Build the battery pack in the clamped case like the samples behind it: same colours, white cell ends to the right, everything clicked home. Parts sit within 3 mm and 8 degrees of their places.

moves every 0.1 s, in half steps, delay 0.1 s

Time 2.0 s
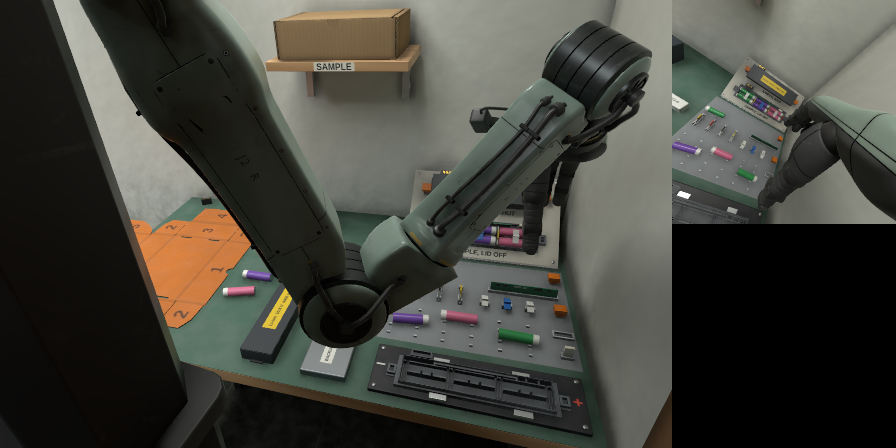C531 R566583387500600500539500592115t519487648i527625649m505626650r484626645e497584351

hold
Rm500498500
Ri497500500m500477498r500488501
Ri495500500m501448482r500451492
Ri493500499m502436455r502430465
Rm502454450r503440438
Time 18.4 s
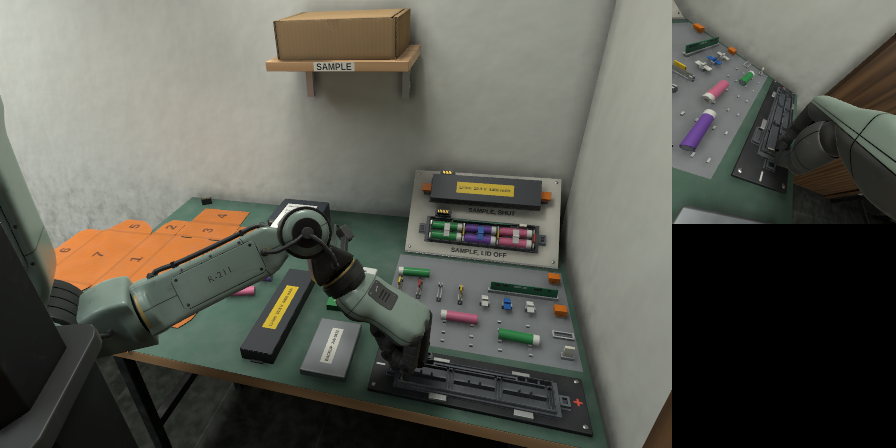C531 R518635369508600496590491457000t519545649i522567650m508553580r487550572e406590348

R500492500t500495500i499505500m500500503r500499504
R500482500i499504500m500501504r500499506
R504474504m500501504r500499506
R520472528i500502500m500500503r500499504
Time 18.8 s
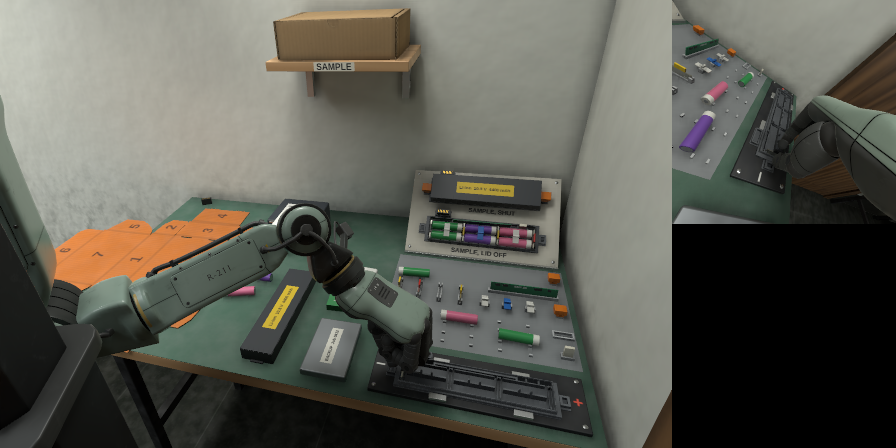C531 R518632369508600496590491457003t519540649i521572650m508554583r487549576e406590348

R539478551i500501500m500500503
R555488570
R564496583501498501500m500500502r500500501
R567498589
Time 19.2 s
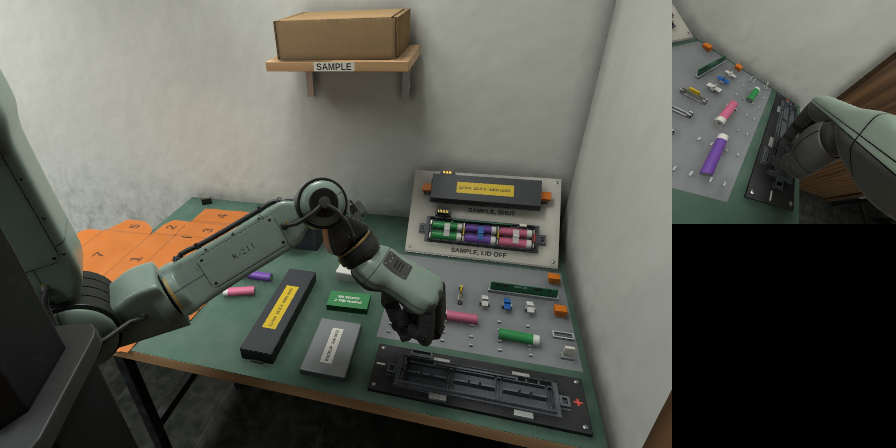C531 R528628381508600496590491457004t519540649i521573650m508554587r487548579e422590355

R567498586m500499502
R566498585
R566500585
R561502581501498501500m500500501
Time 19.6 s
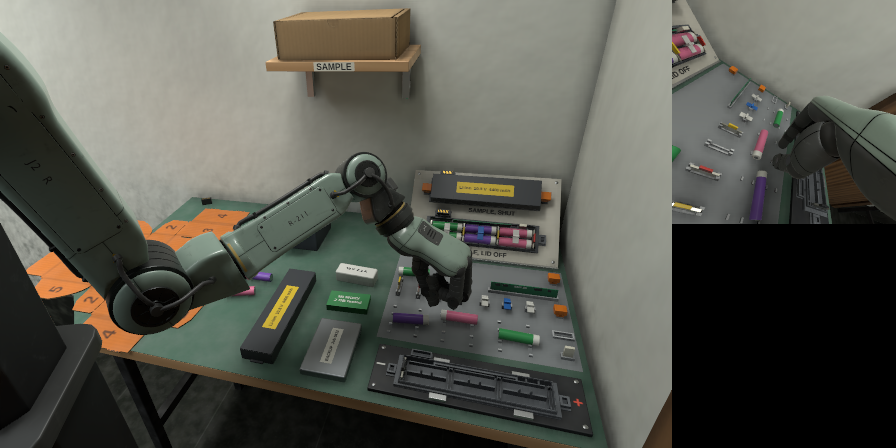C531 R543628401507600496590492457003t519540649i521573650m508553589r487548580e440585368

R554506571
R535516545
R513524515
R501516501
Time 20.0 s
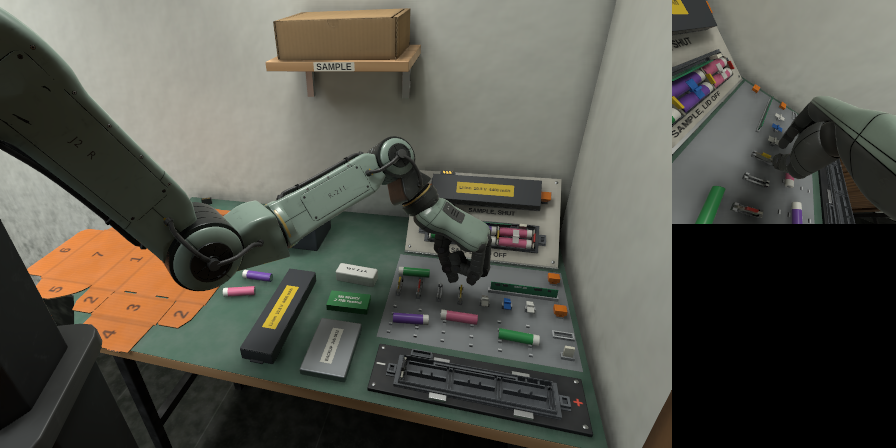C531 R553631414506600496590493458003t519540649i521573650m508553589r487548580e449580376

R499504499
R499500499501500499500
hold
R501502501
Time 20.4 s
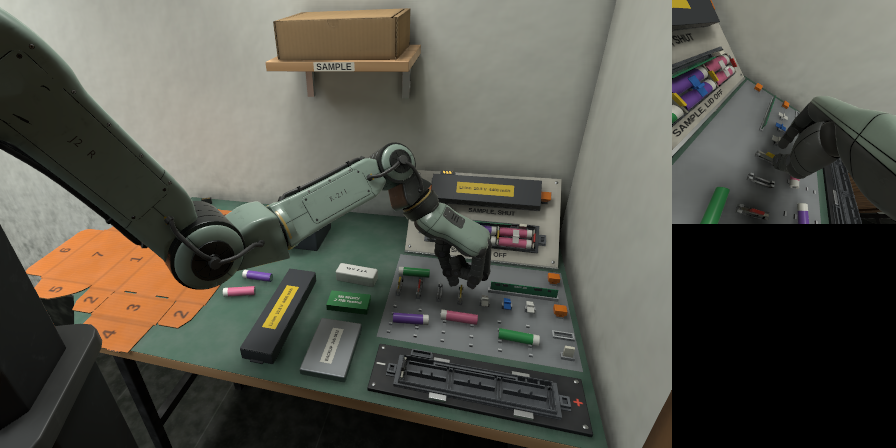C531 R553632414507600497590493458003t519540649i521573650m508553590r487548580e449580376

R502508507
R499512513
R499514510
R502516504
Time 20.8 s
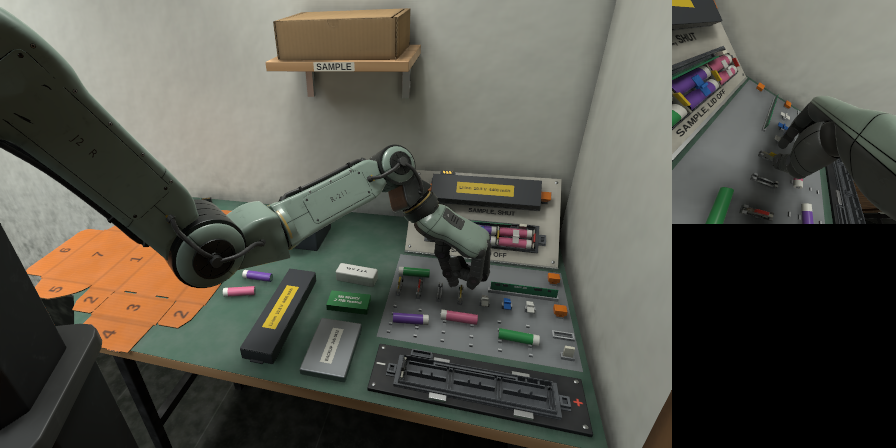C531 R553634416507600497590493458003t519540649i521573650m508553590r487548580e449580377

R501516501
R500516500
R499510499
hold
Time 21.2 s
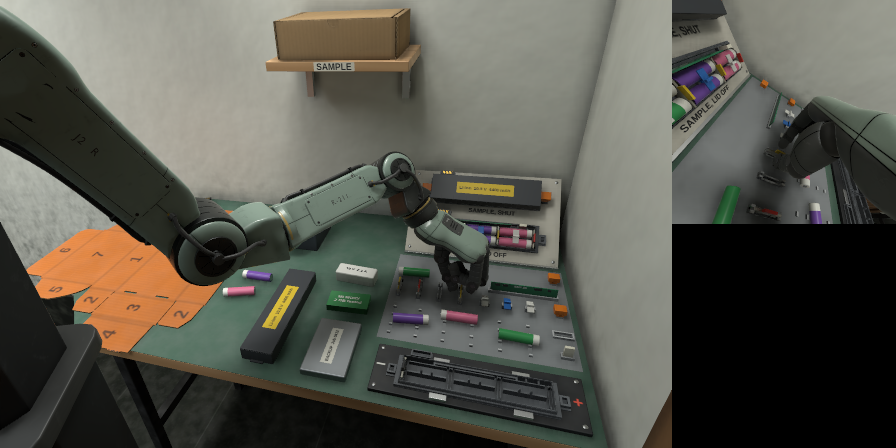C531 R553638416507600497590493458003t519540649i521573650m508553590r487548580e449580377

hold
Rt500502500i500499500
Rt500505500i500496500
Rt500505500
Rt500505500i500496500
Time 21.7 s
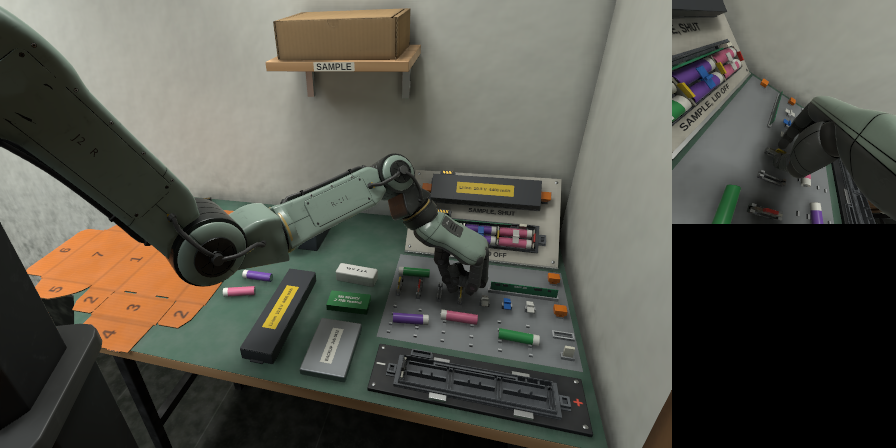C531 R553638416507600497590493458000t519543649i521571650m508553590r487548580e449580377

Rt500505500i500495500
Rt500505500i501496500
R500498500t500500499i501495500
R500492500t500503499i500498499
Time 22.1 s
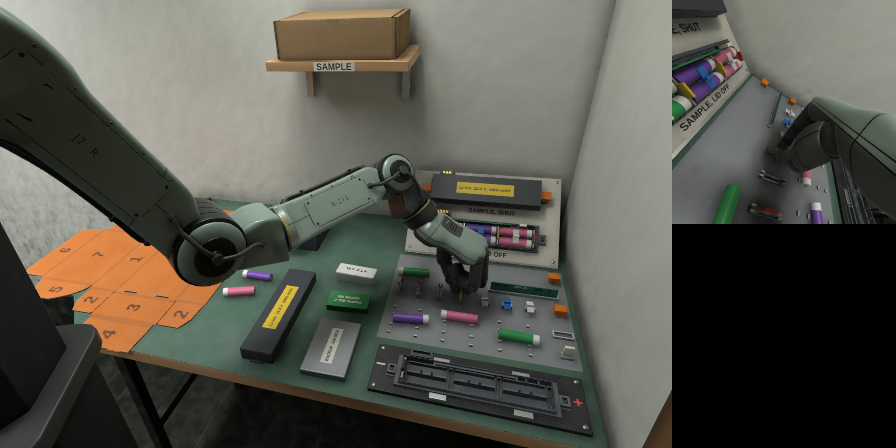C531 R553637416507600497590493458000t519547649i522567651m508553590r487548580e449580377

R500482500t501506498i501495498m500500497r500500497
R500470500m500499496r500500496
R498462496
R490456473m500500496r500500496
